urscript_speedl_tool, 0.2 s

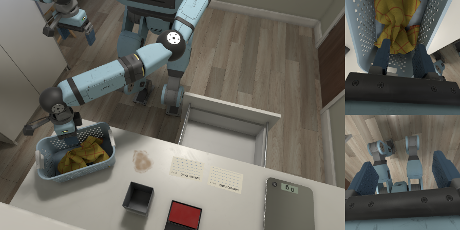R -326 582 674, 0 100 0, -96 0 26, 94. L -321 715 338, -3 99 -16, -34 14 93, 40. Camera 1659, 3 86 51, 100 -3 0

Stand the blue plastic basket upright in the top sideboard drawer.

speedl(in_tool([0.000, 0.000, 0.000, 0.00, 0.00, 0.00]), a=5) # right
rq_move(0) # right
speedl(in_tool([0.019, 0.166, -0.034, 0.01, -0.27, 0.00]), a=5) # left
rq_move(145) # left
